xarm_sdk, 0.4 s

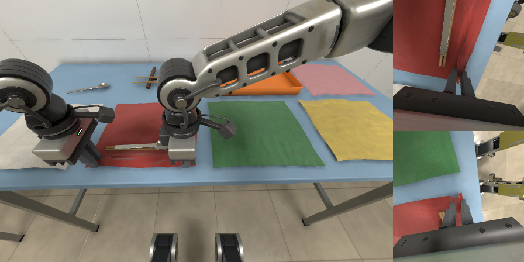R 315 26 13, 0 0 -100, -100 -2 0, 13. L 313 255 13, 0 0 -100, -100 -3 0, 11. Base. Head 0 49. Camera 118 0 345, 66 0 -75, 0 -100 0
right.set_servo_cartesian([314.5, 26.4, 13.3, -180.0, 0.2, -88.8])
right.set_gripper_position(99)
left.set_servo_cartesian([313.3, 254.8, 13.2, -179.9, 0.0, -88.4])
left.set_gripper_position(84)
base.move(0.0, 0.0, 0.0)
head.move(0.0, 48.7)

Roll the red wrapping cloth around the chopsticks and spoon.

right.set_servo_cartesian([319.3, 25.6, 10.2, -180.0, 0.1, -88.9])
right.set_gripper_position(48)
left.set_servo_cartesian([317.3, 254.7, 11.2, -179.9, 0.0, -88.4])
left.set_gripper_position(24)
head.move(-0.1, 48.7)
